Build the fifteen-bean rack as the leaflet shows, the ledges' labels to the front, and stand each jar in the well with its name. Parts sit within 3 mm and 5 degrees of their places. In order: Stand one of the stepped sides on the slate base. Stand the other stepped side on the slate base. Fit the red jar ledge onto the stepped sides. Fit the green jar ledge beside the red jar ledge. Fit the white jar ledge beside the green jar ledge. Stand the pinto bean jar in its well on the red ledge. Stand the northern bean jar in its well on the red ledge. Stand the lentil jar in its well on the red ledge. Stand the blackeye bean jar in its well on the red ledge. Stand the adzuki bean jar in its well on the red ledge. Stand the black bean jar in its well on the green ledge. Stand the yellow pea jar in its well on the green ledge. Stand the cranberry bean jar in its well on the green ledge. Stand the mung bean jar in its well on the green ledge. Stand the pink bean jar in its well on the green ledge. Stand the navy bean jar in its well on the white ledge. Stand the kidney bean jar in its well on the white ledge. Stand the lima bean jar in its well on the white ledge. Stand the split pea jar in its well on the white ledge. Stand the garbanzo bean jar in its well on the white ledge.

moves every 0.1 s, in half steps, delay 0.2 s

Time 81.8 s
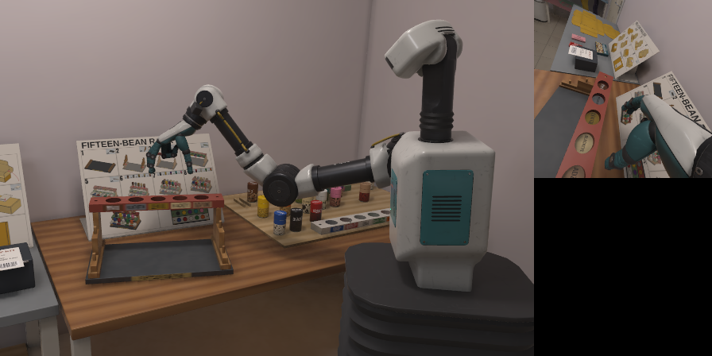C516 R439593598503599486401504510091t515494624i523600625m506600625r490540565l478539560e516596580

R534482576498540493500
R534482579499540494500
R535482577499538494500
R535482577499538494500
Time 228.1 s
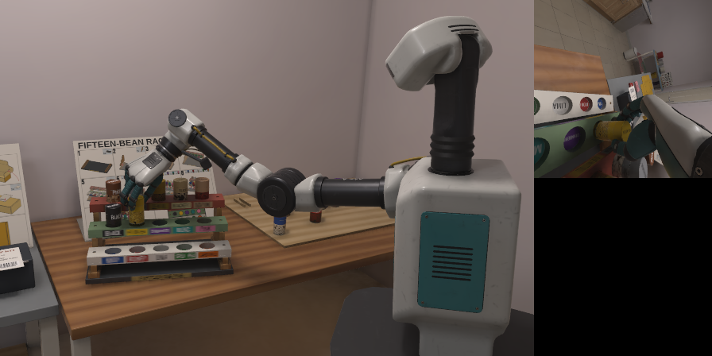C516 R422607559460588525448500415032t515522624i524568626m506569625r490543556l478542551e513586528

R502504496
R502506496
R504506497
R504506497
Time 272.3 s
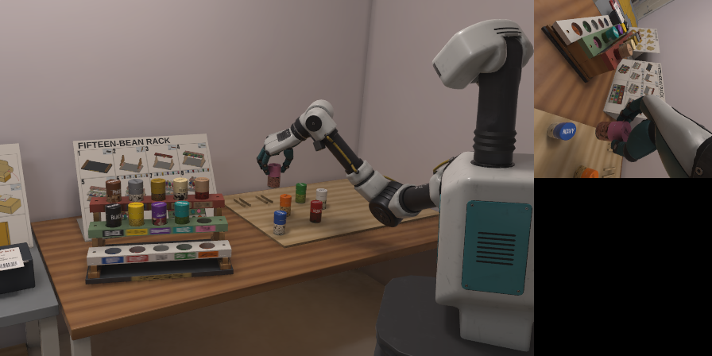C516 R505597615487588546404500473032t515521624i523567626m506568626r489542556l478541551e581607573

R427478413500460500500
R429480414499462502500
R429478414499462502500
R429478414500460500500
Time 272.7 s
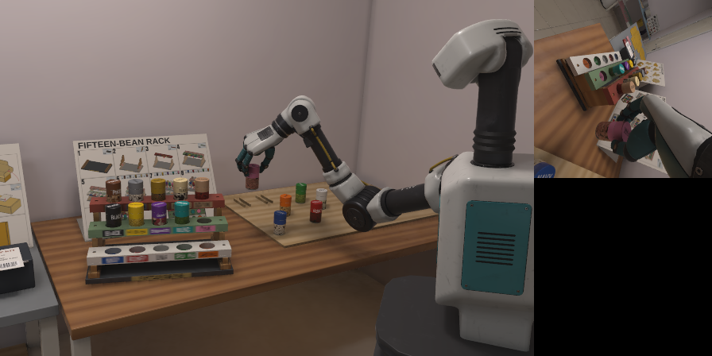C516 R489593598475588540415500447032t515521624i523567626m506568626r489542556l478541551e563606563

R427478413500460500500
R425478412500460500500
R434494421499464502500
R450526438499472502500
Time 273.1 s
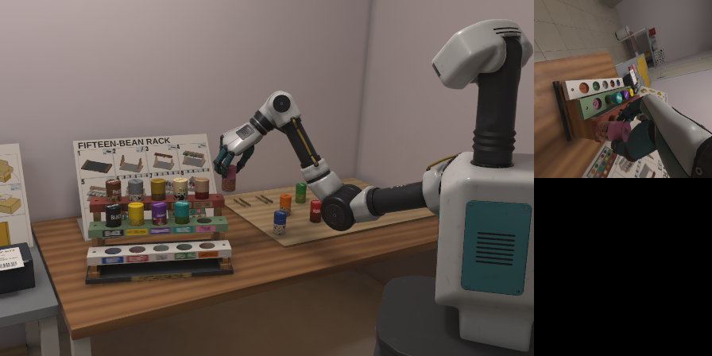C516 R474590580465588531433500426032t515521624i523567626m506568626r489542556l478541551e548600551

R470554461500482500500
R487568480500490500500
R497560492
R502542496
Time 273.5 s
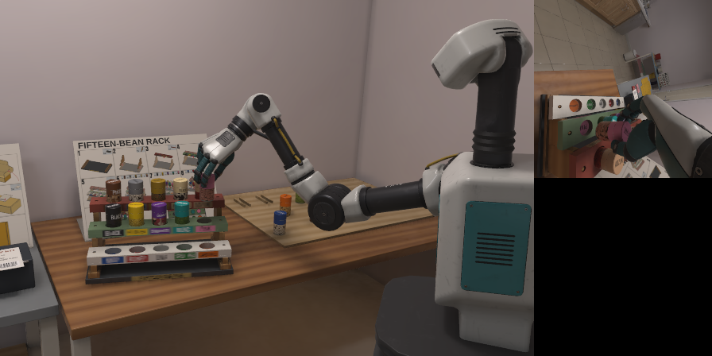C516 R464597569460589524447500415032t515521624i523567626m506568626r489542556l478541551e545602545

R504520497
R502506496
hold
R501496498
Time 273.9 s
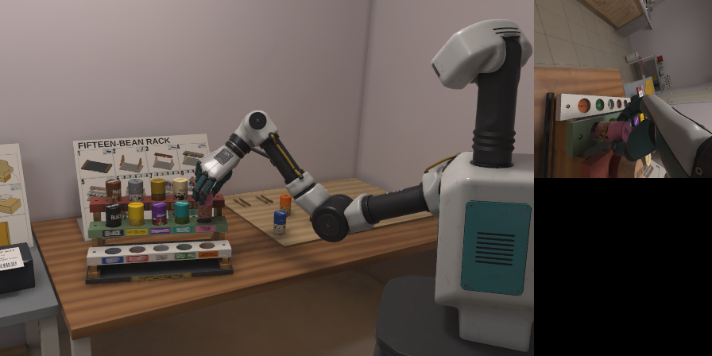C516 R464605569460588524448500415032t515521624i523567626m506568626r489542556l478541551e547607545

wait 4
R501496498
hold
hold
Rt500519496i499490497m500491497r500501500
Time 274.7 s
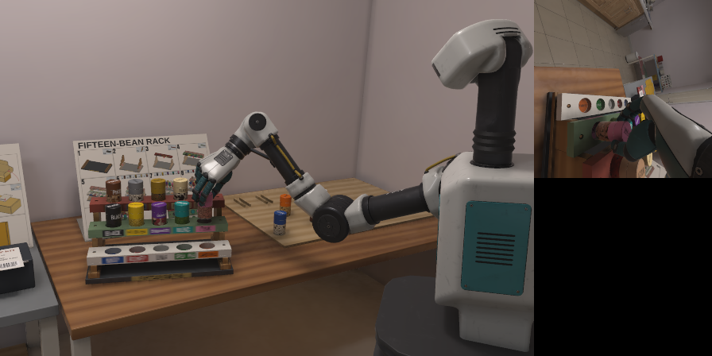C516 R464605569460588524448500415032t515521624i523567626m506568626r489542556l478541551e547606545

hold
hold
R500500496502502501500
R500504496
R500508496
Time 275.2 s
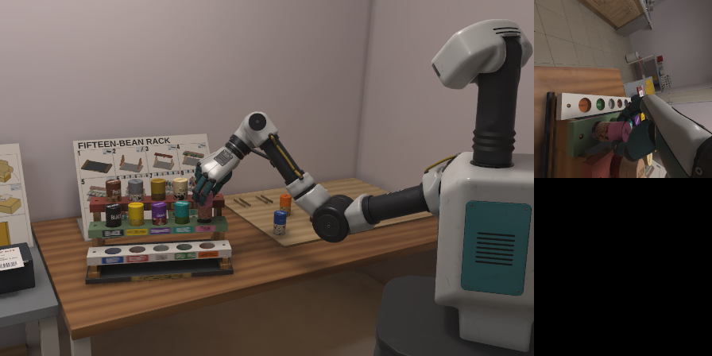C516 R464605569460588524448500415032t514521624i523567625m506568626r490543556l478541551e547607545

R501506498503500499500
R501506498
R501506498
R502506496
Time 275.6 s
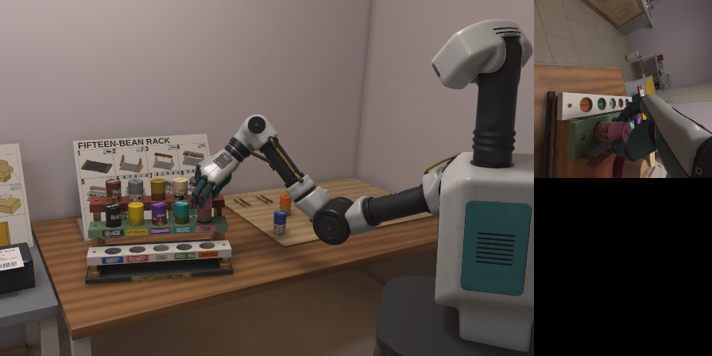C516 R464607569460588526447501415032t514521624i523567625m506568626r490543556l478541551e547608544

R502506496
R502506496
R501506498
R501506498t503519496
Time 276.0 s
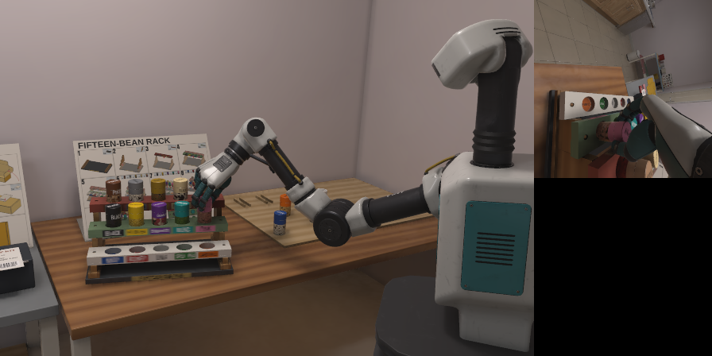C516 R464610569460588526447501415032t514521624i523567625m506568626r490543556l478541551e548609544

R501504498
R502504496
R502504496
R502502496
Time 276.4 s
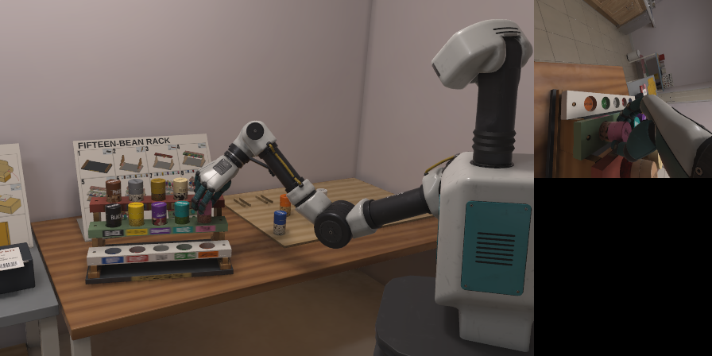C516 R464611569460588526447501415032t515521625i523567625m506568626r490543556l478541551e549610544

hold
hold
R501502498500500500500t501510499i499495499m500496499
Rt501500500i500500501m500499500
Rt500498500i500502500m500502500
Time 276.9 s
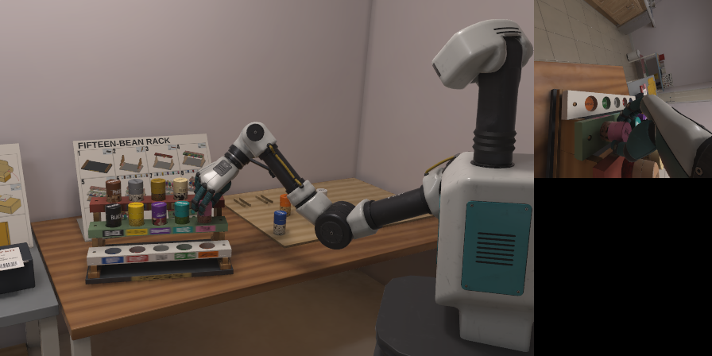C516 R464612569460588526447501415032t515520625i523567625m506567626r490543556l478541551e549610543

Rt500496500i500504500m500504500
Rt500495499i500509499m500510499r500499502l500499501
Rt500496500r500500504l500499504
Rt500501500m500505500r500499504l500499503
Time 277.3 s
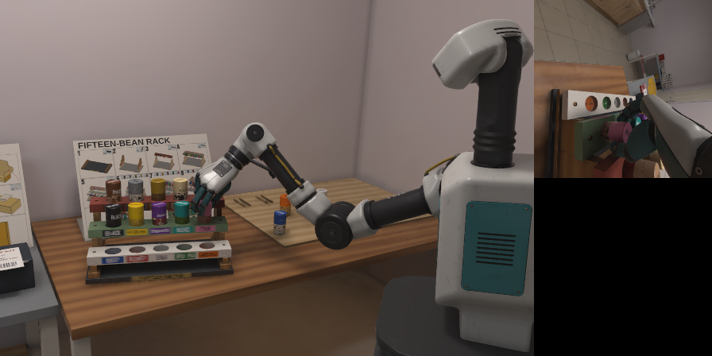C516 R464613569460588526447501415038t515517625i523570626m506571626r490543556l478541551e549610543

Rm500501500l501499505
R502486496m500499500r500497504l501500503
R502468496r500498504
R508444502500502500500r500499504l500500502
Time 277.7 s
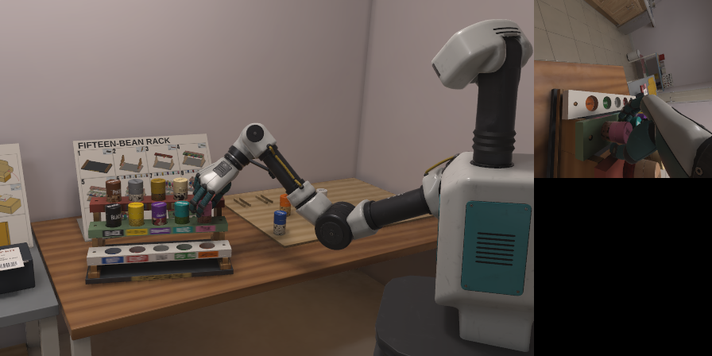C516 R464613569460588526447501415046t515516625i523577625m506578625r490542561l478540556e549610543

R519424511500508500500
R537434529500518500500t500495500i500506500m500505500r500500502
R559470547500528500500
R577508562500534500500t500495500l501499501
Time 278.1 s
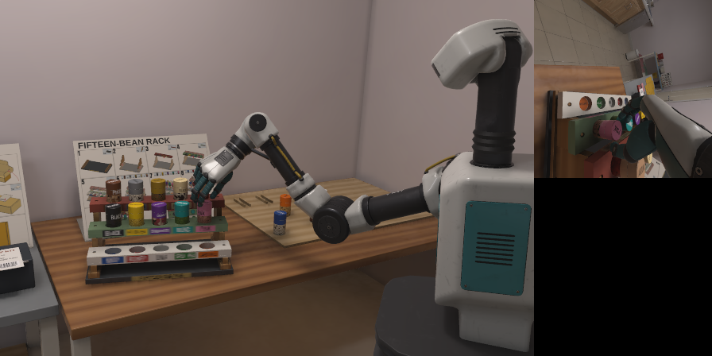C516 R466601571461588527444501417045t515517625i523577625m506577625r490540565l478540558e548605547

R579524565500534500500i500501500m500502500
R578526567500534500500
R578528565500536500500
R578528565500536500500
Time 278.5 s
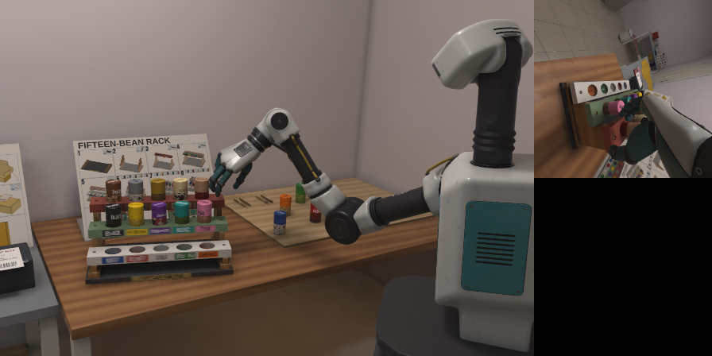C516 R481603585468588535426501432056t515511625i523582625m506582625r490540566l479539559e563613557

R576528564500534500500
R578526565500536500500
R578526565500536500500
R578530565500534500500
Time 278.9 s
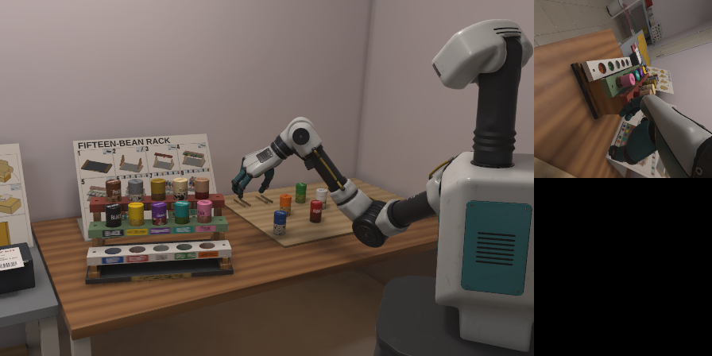C516 R497609599478588542412500453056t515511625i523582625m506582625r490540566l479539560e585616568

R572538562500532500500
R558542550500526500500
R535542528500516500500
R515532510500508500500
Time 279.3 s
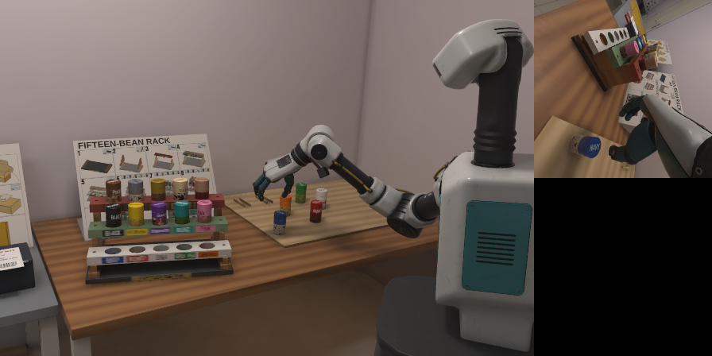C516 R512617613489588546403500475056t515511625i523582625m506582625r490540566l479539560e608611576

R504516502
hold
hold
hold
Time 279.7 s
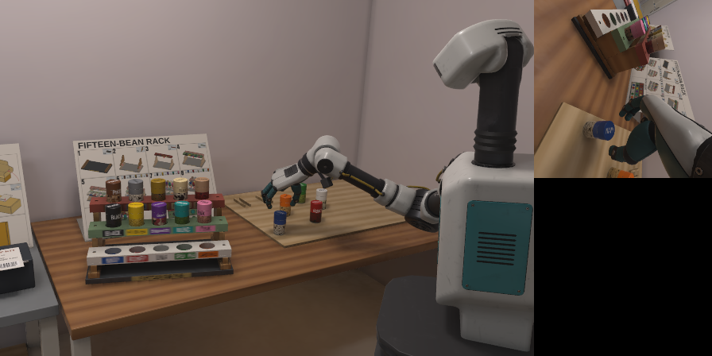C516 R516623616491588546402500481056t515511625i523582625m506582625r490540566l479539560e612610576

R502510496
R500526496
R499540497
R501542498t500505500i500495500m500495500
R501532498
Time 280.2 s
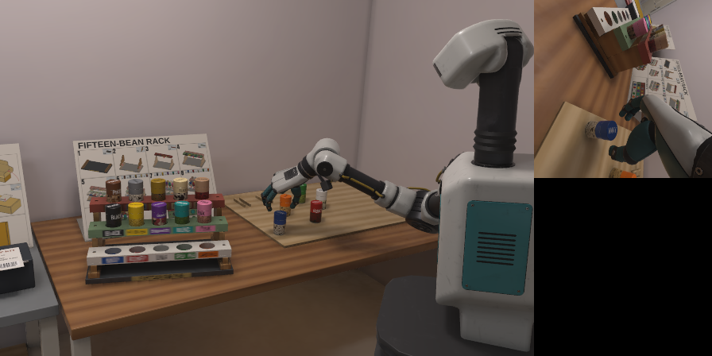C516 R515627615491588546402500480056t515511625i523582625m506582625r490540566l479539560e613613575

R501520498t500505500i500495500m500495500
R499506497t500504500i500495500m500495500
Rt500504500m500495500
Rt500504500i500495500m500495500
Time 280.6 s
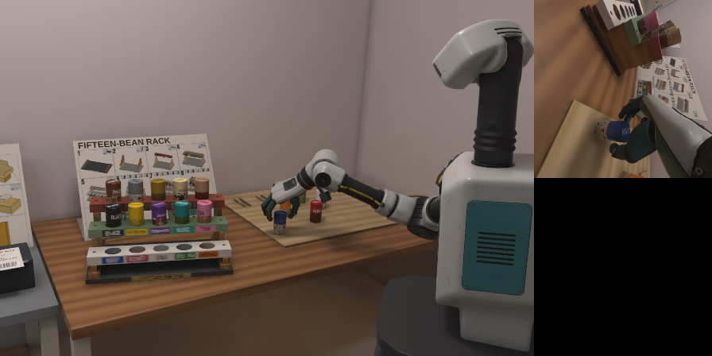C516 R515633616491588546402500480046t515516625i523577625m506577625r490540566l479539560e613615573

Rt500505500i500496500m500495500
Rt500505500i500496500m500495500
Rt500502500i500496500m500495500
Rt500500499i500496500m500500499
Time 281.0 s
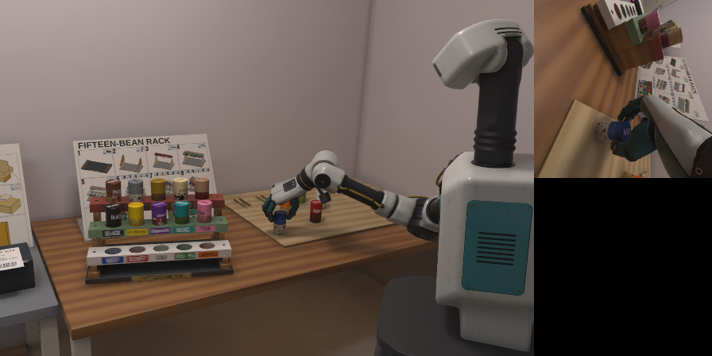C516 R515634616491588546402500480036t515520625i523571625m506571625r490540566l479539560e613615573

Rt500505499i500499500m500498499
Rt501513497i500498499m500496498r500501498l500500498
Rt501519496i499495498m500492498r500500497
Rt501514498i499495499m500493499r500500497l501500497
R502486496t500512498m500493498r500500497l501501497
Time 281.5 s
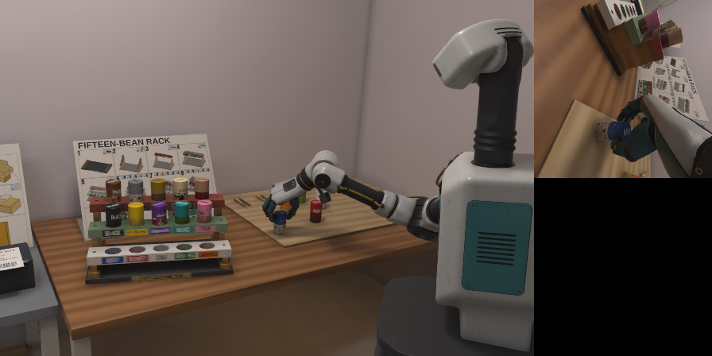C516 R515634616491588546402500480033t516522624i524570625m506570625r490540565l479539559e613615573

R502470496r500500497
R501446498r500500497l500500498
R501424498r500500497l500500498
R502406496t500514497i499494499m499492498l500500498
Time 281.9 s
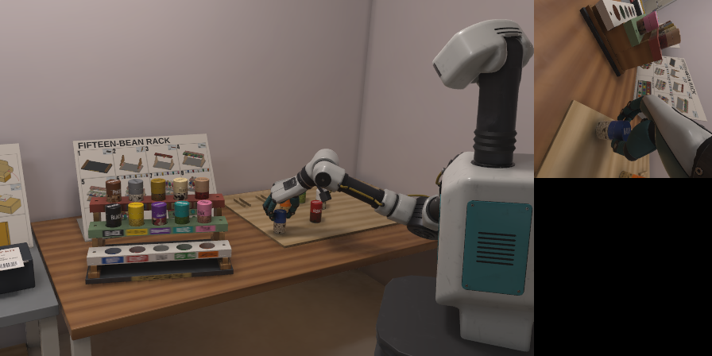C516 R515630616491588546402500480032t516523624i523570625m507570625r490540562l479540555e613613575

R502396496t500516496i499493498m499491497r500501497l500501498
R502394496t501517496i499492498l500501498
R501394498r500501498
R499394497m500491497r500501499l500501499
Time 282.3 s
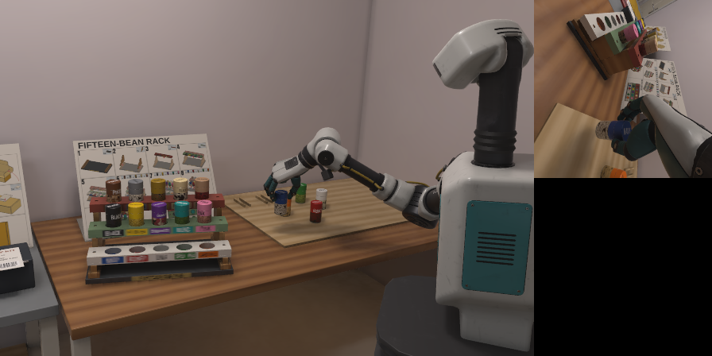C516 R516612616491588546402500480032t515523624i523569625m506570625r490540558l478540553e608605579

R500398496l500501499
R502410496
R502430496r500501499
R502456496
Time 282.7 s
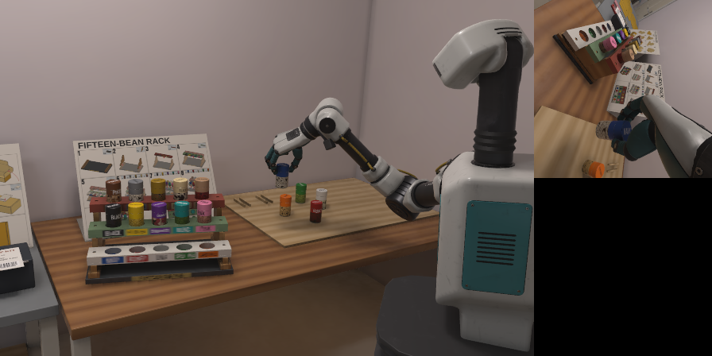C516 R515591616491588546402500480032t515523624i523569625m506570625r490541557l478542551e595601580

R502478496
hold
hold
B500501501
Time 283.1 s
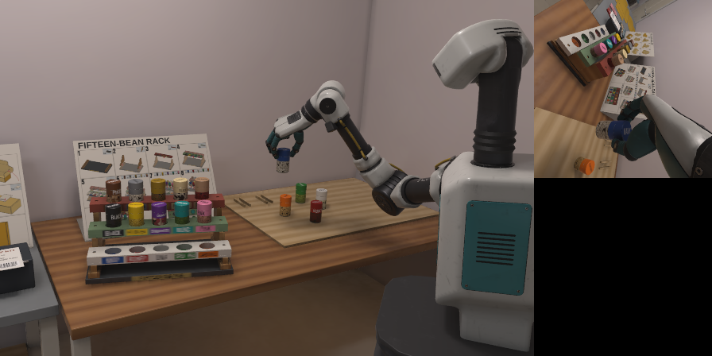C516 R516584615491588546402500480032t515523624i523569625m506570625r490542556l478542551e590599580

B502509505
B505523513
R495492488 B507537522
B509548528
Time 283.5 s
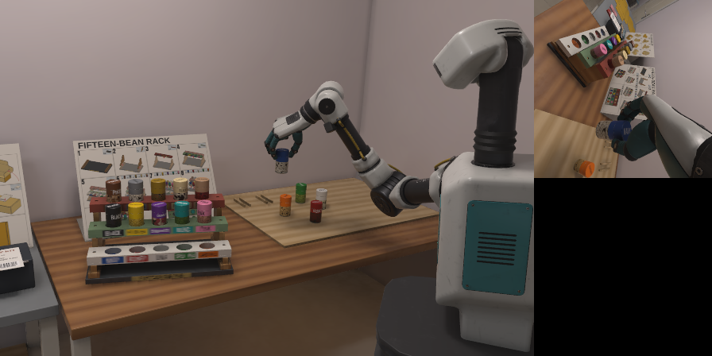C516 R512585612490589545402500479032t515523624i523569625m506570625r490542556l478542551e585600575

B509551530
B509548528
Rt500517496r499501500 B507539523
B505526515
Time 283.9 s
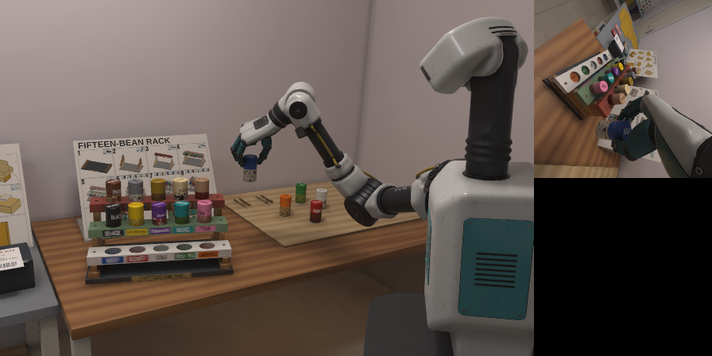C516 R487583581486588545405501470032t515523624i523569625m506570625r490542556l478542551e565600554

hold
hold
R504500508499500502500
R499498497
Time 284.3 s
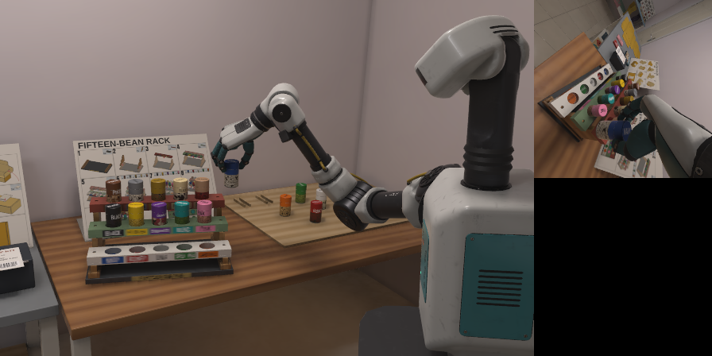C516 R481584573485588545405500468032t515523624i523569625m506570625r490543556l478542551e561599548

hold
hold
hold
hold
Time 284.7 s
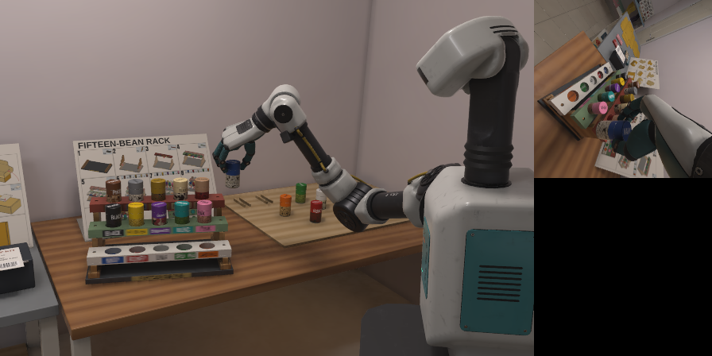C516 R481584573485588545405500468032t515523624i523569625m506570625r490543556l478542551e560600548

hold
hold
hold
R480498487500498500500
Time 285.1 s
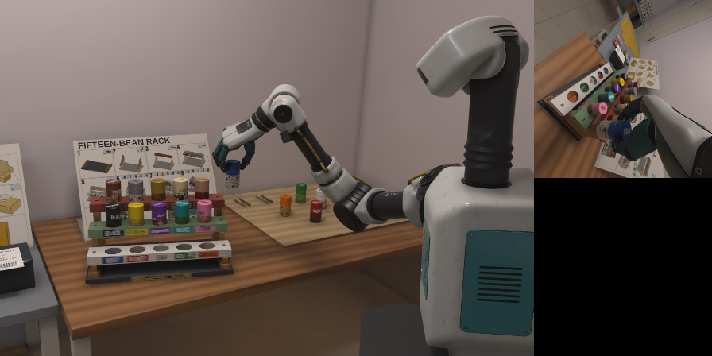C516 R481584574485588544405500468032t515523624i523569625m506570625r490543556l478542551e560600548

R456500476
R424506462500496500500
R406508454500494500500
R397508449503492499500
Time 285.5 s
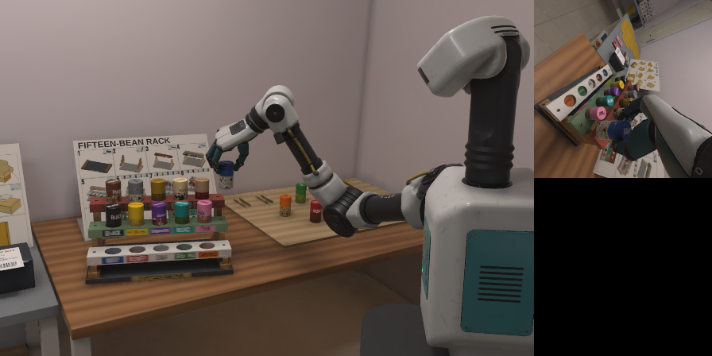C516 R473585570484589544406500466032t515523624i523569625m506570625r490543556l478542551e547603540

R398506447503492499500
R400506448502494501500
R399508450502494501500
R399508450502494501500
